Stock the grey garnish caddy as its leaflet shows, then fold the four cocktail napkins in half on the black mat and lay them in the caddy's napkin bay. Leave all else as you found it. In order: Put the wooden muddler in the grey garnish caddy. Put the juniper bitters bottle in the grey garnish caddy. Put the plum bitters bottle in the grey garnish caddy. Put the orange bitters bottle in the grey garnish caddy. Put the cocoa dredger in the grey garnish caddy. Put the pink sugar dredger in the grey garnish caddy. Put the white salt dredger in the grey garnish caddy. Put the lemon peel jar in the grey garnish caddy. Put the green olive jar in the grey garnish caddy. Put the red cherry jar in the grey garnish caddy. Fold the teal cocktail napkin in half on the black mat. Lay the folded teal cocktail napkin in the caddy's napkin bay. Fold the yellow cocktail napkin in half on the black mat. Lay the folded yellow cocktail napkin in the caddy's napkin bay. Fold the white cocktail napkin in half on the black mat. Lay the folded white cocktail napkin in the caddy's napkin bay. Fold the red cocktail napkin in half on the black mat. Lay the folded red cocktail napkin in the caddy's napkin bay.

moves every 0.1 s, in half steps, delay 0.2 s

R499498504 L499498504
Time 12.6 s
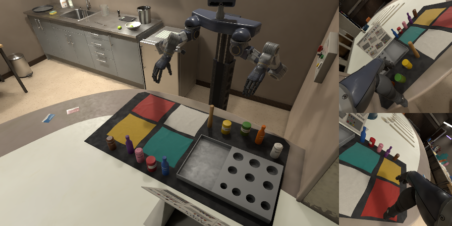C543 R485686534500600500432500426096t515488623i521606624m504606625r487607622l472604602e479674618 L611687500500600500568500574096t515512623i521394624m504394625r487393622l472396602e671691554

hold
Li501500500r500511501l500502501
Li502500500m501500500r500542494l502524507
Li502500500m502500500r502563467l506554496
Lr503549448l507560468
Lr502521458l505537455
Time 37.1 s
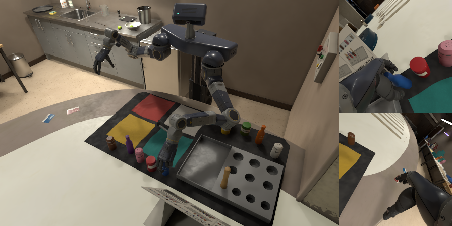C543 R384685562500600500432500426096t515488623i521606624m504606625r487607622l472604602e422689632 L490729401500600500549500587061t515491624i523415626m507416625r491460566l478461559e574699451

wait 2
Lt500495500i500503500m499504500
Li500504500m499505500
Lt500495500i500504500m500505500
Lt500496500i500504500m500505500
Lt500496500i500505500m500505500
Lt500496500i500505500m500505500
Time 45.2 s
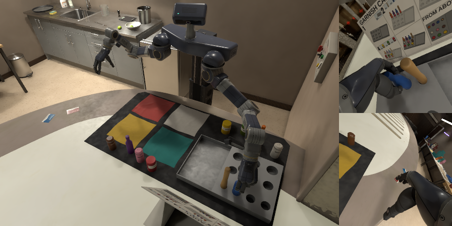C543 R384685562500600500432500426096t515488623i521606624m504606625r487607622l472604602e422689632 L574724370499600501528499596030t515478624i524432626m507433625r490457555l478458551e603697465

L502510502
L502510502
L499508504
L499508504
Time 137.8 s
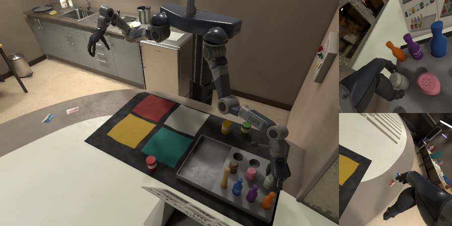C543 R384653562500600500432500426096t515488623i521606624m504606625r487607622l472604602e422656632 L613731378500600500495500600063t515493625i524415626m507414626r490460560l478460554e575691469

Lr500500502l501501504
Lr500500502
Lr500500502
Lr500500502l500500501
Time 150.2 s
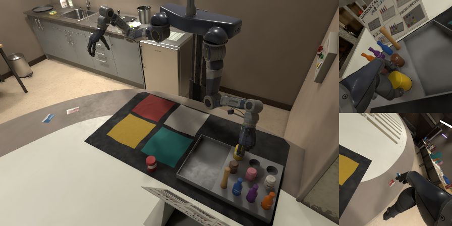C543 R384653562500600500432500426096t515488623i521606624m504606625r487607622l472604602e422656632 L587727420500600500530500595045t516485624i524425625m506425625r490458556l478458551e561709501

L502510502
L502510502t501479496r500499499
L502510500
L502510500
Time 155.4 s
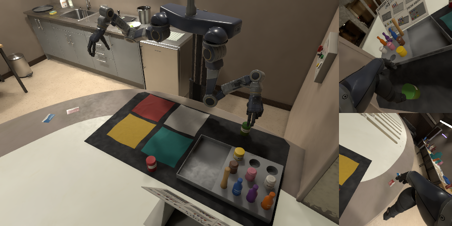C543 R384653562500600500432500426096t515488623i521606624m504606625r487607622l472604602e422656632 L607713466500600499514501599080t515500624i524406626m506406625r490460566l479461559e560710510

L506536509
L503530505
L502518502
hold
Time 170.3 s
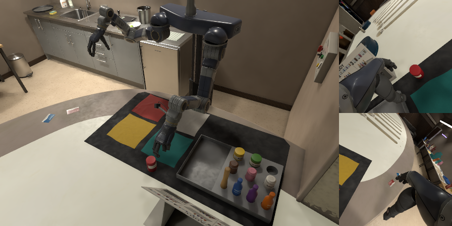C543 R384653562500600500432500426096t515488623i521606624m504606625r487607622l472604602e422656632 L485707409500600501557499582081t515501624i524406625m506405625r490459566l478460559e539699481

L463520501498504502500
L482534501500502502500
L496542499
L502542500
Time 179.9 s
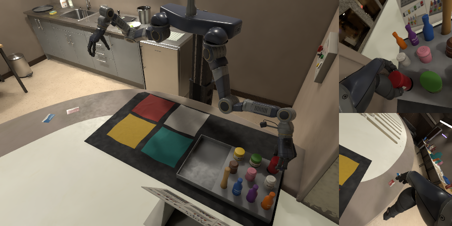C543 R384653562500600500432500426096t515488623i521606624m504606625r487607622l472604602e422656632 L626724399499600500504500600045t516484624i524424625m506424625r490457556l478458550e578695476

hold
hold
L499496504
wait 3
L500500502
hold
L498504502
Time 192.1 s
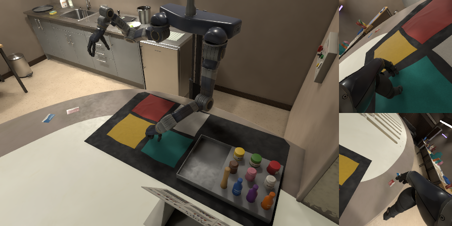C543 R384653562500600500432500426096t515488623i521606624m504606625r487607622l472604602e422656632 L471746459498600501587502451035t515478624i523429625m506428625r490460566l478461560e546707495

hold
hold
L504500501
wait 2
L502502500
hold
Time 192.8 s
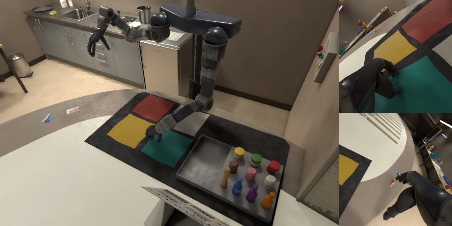C543 R384653562500600500432500426096t515488623i521606624m504606625r487607622l472604602e422656632 L471746458499600501587502451035t515478624i523429625m506428625r490460566l478461560e547707495

L502504500
hold
hold
hold
L504504501t500499500
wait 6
L502504502499502496500
hold
L502504500498500498500t500500501
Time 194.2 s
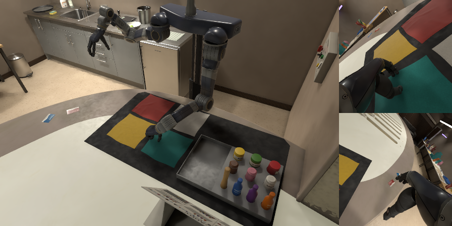C543 R384653562500600500432500426096t515488623i521606624m504606625r487607622l472604602e422656632 L471746458499600501587501451035t515478624i523429625m506428625r490460566l478461560e546706494

L504504501i501499501
hold
Lt500501500m500500501
Lt500501499
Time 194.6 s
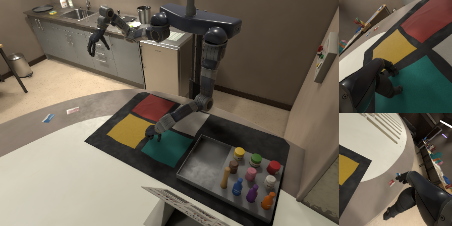C543 R384653562500600500432500426096t515488623i521606624m504606625r487607622l472604602e422656632 L471746459501600499587499451034t515478625i523429625m506428625r490460566l478461560e546706494

hold
Li500498500
hold
Lt500496500i500505500m500505500
Li500504500
Lt500496500i500505500m500505500
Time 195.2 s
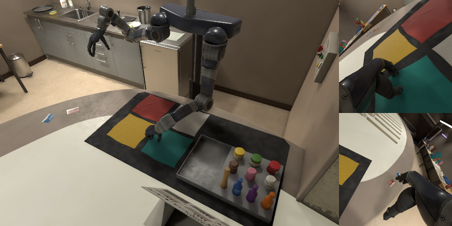C543 R384653562500600500432500426096t515488623i521606624m504606625r487607622l472604602e422656632 L471746458501600500587499451035t515479624i524429625m506428625r490460566l478461560e546706494

Lt500496501i500506500m500506500
Li500506500
Lt500496500i500507499m500506499
Lt500494499i500502499m500506499
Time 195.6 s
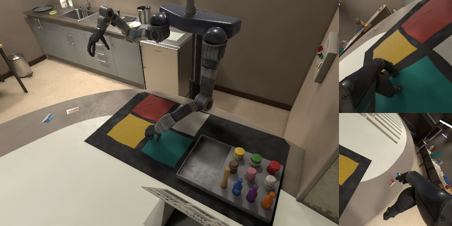C543 R384653562500600500432500426096t515488623i521606624m504606625r487607622l472604602e422656632 L470746459500600500587499451027t515474624i524432626m506432626r490460566l478461560e546706494

Lt500494500m500506500
hold
Lt500496500m500505500
Lt500494500i500502500m500506500
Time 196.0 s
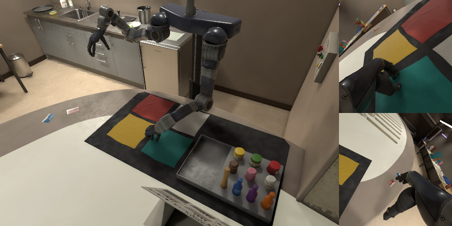C543 R384653562500600500432500426096t515488623i521606624m504606625r487607622l472604602e422656632 L471746459500600500587499451017t515468624i524432626m506440625r490460566l478461560e546706494

hold
Lt500494500m500505500
Lt500493499m500506499
Lt499491499m500506500
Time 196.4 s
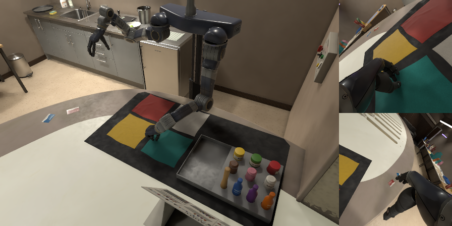C543 R384653562500600500432500426096t515488623i521606624m504606625r487607622l472604602e422656632 L471746458501600500587499451010t515464625i524431626m506447626r490460566l478461560e546706494

L504504503t500491498i499506499m500502499
L504504501t501483493i499511497m499506496r500500497l501500498
Lt503474487i498516495m498511492l501500497
L506504499t502473486i498515495m498514492r500500497
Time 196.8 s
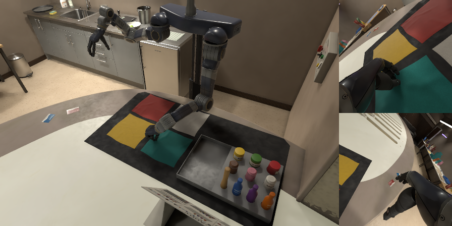C543 R384653562500600500432500426096t515488623i521606624m504606625r487607622l472604602e422656632 L471746459501600500587499451002t515458625i524432626m506451626r490460566l478461560e546706494

Lt500481490m498511494r500500497l501500497
L504504501r500500497
Lm499505497r500500497l500500498
Lr500500497l500500498
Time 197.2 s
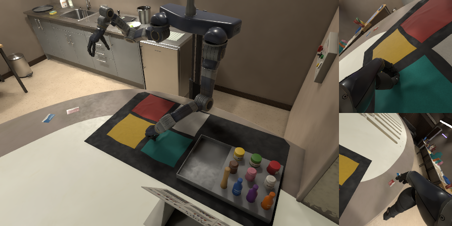C543 R384653562500600500432500426096t515488623i521606624m504606625r487607622l472604602e422656632 L471747458501600499587499451000t517447621i523440624m505458621r490460562l479461556e546706495

Ll500500498
Lr500499497l500499498
Ll500499498
hold
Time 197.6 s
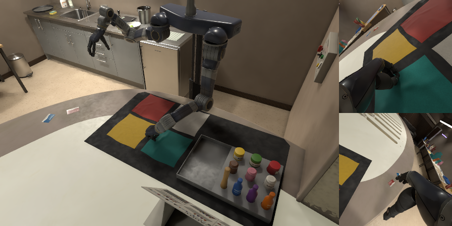C543 R384653562500600500432500426096t515488623i521606624m504606625r487607622l472604602e422656632 L471747458501600500587499451000t517447621i523440624m505459621r491460558l479460553e546706495

Lr499499499l500499499
hold
Lr499499499l500499499
Lr500498499
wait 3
L504494501
L504484501502502502500
L502478500
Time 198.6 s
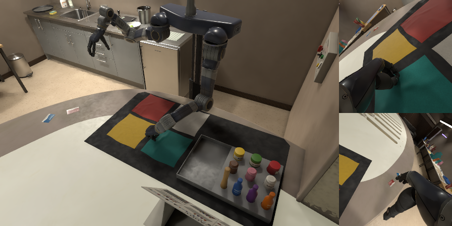C543 R384653562500600500432500426096t515488623i521606624m504606625r487607622l472604602e422656632 L471747458501600500587499451000t517447621i523440624m505459621r490457556l478458551e546706494

L502478500
L504484501
Lm500503498
hold
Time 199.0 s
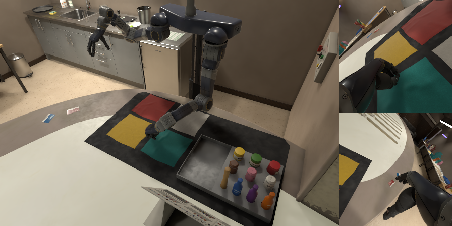C543 R384653562500600500432500426096t515488623i521606624m504606625r487607622l472604602e422656632 L471743459500600500587500450000t517447621i523440624m505459621r490457556l478458551e546706494

Lm500503498
Lt502490495i499508498m501500500r500499499l500499499
L509500498t500507502i500497502m501488505r500501501l500500501
L516500493t498536508i501478503m502460508r500503504l501502505
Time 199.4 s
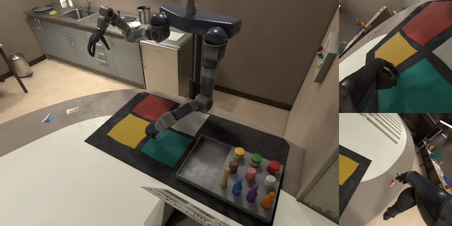C543 R384653562500600500432500426096t515488623i521606624m504606625r487607622l472604602e422656632 L471742459500600500587500450000t516444619i524439624m505460620r490457556l478458551e546706494

L518498491t497553506i501471502m502446505r500503510l501503507
L518498491t497553502i500468499m500454501l500501504
L518500493t499533497m499476497l500500502
L518500493r500500502l500500502
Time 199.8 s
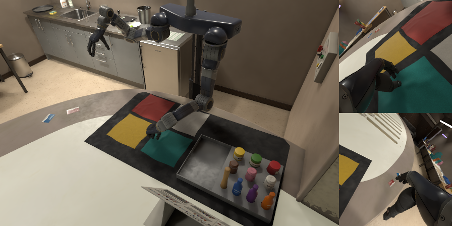C543 R384653562500600500432500426096t515488623i521606624m504606625r487607622l472604602e422656632 L473742457500600500587500450039t516475627i525419628m507423628r490460560l479460555e546706494

L518500491t500505499
L518498491
L518498493l501500501
L518500493500502502500
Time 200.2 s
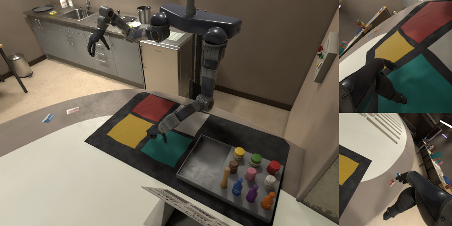C543 R384653562500600500432500426096t515488623i521606624m504606625r487607622l472604602e422656632 L477742455500600500587500450092t515507624i524400626m507400625r490460566l478461558e548707494

L518500491
L518498491500500500500
L518498491
L518500491
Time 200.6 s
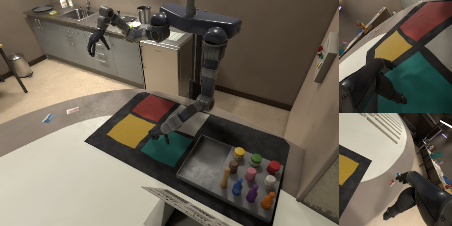C543 R384653562500600500432500426096t515488623i521606624m504606625r487607622l472604602e422656632 L480742453499600500586501449092t515507624i524400626m506400625r490460566l479461559e549707494

L518500491
L518498493
L516498493
L516500493
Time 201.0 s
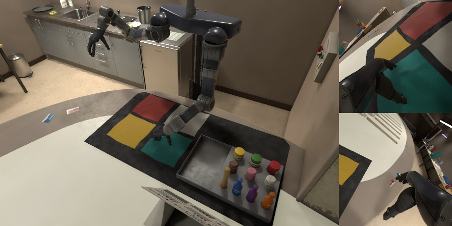C543 R384653562500600500432500426096t515488623i521606624m504606625r487607622l472604602e422656632 L483742451499600500586501450092t515507624i524400626m506400625r490460566l479461559e549707494

L518500491
L518498491
L518500491
L518502493
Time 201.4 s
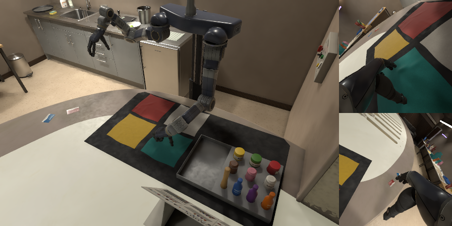C543 R384653562500600500432500426096t515488623i521606624m504606625r487607622l472604602e422656632 L487742450499600500586501450092t515507624i524400626m506400625r490460566l479461559e550707494

L515506495
L511510494
L507514497
L504514499
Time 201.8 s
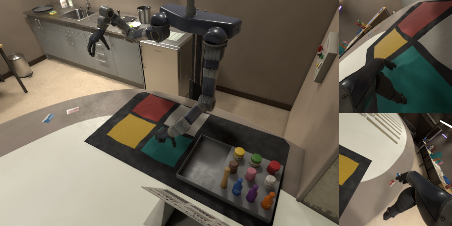C543 R384653562500600500432500426096t515488623i521606624m504606625r487607622l472604602e422656632 L489743448499600500586501450092t515507624i524400626m506400625r490460566l479461559e551707494

hold
hold
hold
hold
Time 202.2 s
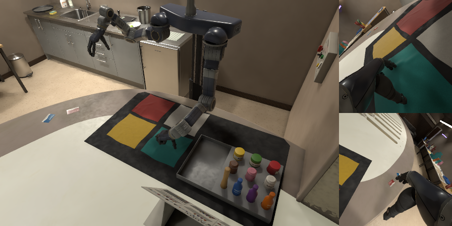C543 R384653562500600500432500426096t515488623i521606624m504606625r487607622l472604602e422656632 L490745448500600500586501450092t515507624i524400626m506400625r490460566l479461559e551707494

hold
L502502500
L502506500
L504506501
L504506501
L502508500
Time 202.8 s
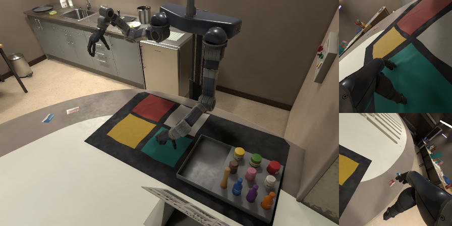C543 R384653562500600500432500426096t515488623i521606624m504606625r487607622l472604602e422656632 L490746448499600500586501450092t515507624i524400626m506400625r490460566l479461559e551707494

L502508500
Lt500499500
Li499500499
hold
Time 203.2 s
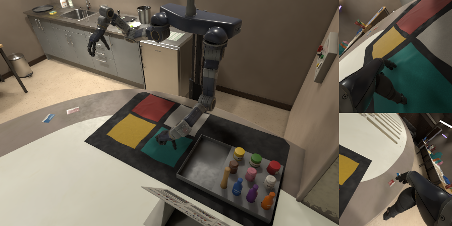C543 R384653562500600500432500426096t515488623i521606624m504606625r487607622l472604602e422656632 L490747448499600500586501450093t515507624i524400626m507400625r490460566l479461559e551707494

Lm499500501
Lt500498500
hold
Lm499500501
Lt500497501
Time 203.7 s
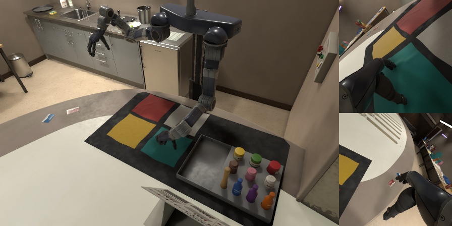C543 R384653562500600500432500426096t515488623i521606624m504606625r487607622l472604602e422656632 L490747448499600500586501450093t515508624i523400625m507400625r490460566l479461559e551707494

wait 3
L504506501t500497501
Lt500496501
hold
Lm499501501
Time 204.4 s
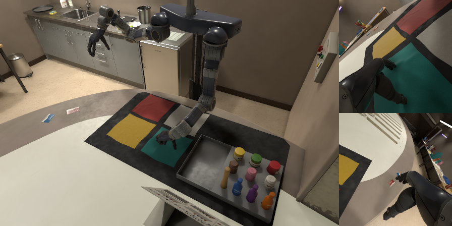C543 R384653562500600500432500426096t515488623i521606624m504606625r487607622l472604602e422656632 L490747448499600500586501450092t515507624i523400625m506399625r490460566l479461559e551707494

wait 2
L502508502500500500500
L502508500502500500500
L502506500502500500500
Lt500496501
Lm499501500
hold
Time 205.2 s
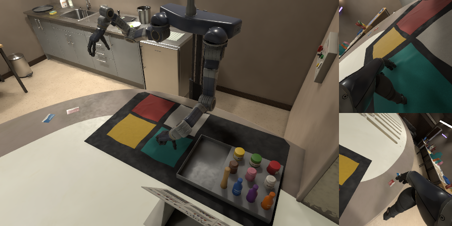C543 R384653562500600500432500426096t515488623i521606624m504606625r487607622l472604602e422656632 L490746448498600501586502449092t515507624i523400625m506400626r490460566l479461559e551707494

hold
Lt500490500i500510500m500507499
L502508500t500487500i500514500m500511499
Lt500495501i500513501m500512500
Lt500501500i500513500m500513500
Li500511500m500513500
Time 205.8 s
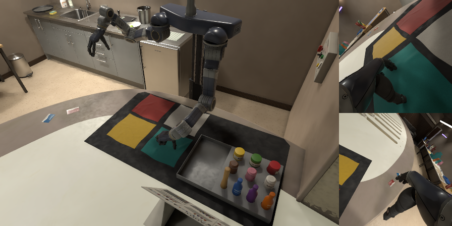C543 R384653562500600500432500426096t515488623i521606624m504606625r487607622l472604602e422656632 L490747448498600501586502450080t515504624i523412625m506407625r490460566l479461559e551707494

Lt500501500m500512500
Li500505500m500505500
L508508500i500499500m500505500
Lm500505500
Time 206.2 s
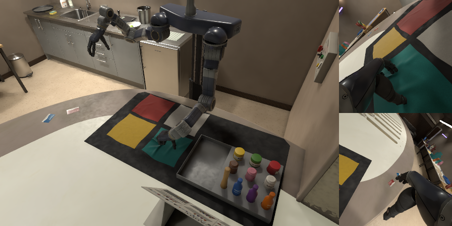C543 R384653562500600500432500426096t515488623i521606624m504606625r487607622l472604602e422656632 L489747448498600501586502449074t515507624i523419625m506418625r490460566l479461559e551707494

L506510499
Lt500492502i500503500m500503500
Lt501477502i500510499m500509498r500499498l500500499
L506510499t501463500i499516498m499516496r500500497l500500497
L504508501t502459498i499517497m499516496r500500497
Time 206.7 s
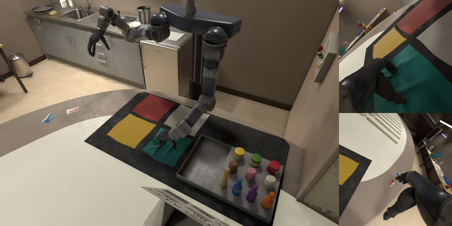C543 R384653562500600500432500426096t515488623i521606624m504606625r487607622l472604602e422656632 L490746448498600500586502450071t515505624i523420625m506419625r490460566l479461559e551707494

Lt502461496i499513498m500511497r500500497l501500498
Lt503467493i499509498m500508498r500500497l501499498
L497510507t503470490i499515497m500515498r500500497l500499498
L499506508t501487495i500510499m500511500r500500497l500500498
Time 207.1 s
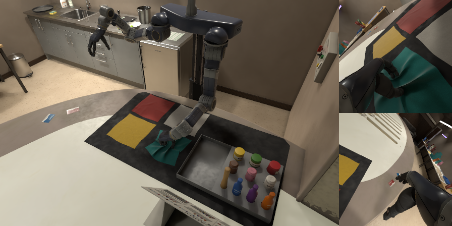C543 R385653562500600500432500426096t515488623i521606624m504606625r487607622l472604602e422656632 L491746447499600500587500450025t515477625i522439623m506437621r490460562l479460556e551707494

Lt499504501i501505501m500506502r500500497l500500498
L506502501t499507503i501502502m500501503l500499498
L506506499t499507503r500499498l500499498
Li500501502m500501502
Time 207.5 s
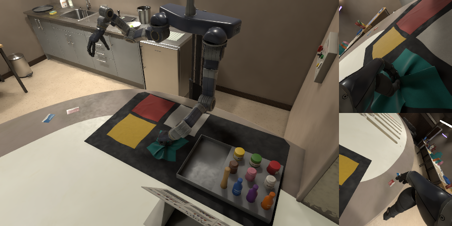C543 R383653562500600500432500426096t515488623i521606624m504606625r487607622l472604602e422656632 L489747448498600501586502449000t516463621i522448622m506449622r491460559l479460553e551707494

Li500502501m500502501r499498500
L506510501t500503501r499499501l500500502
Lr500500503l500501503
Lm500501501r500501503l500501503
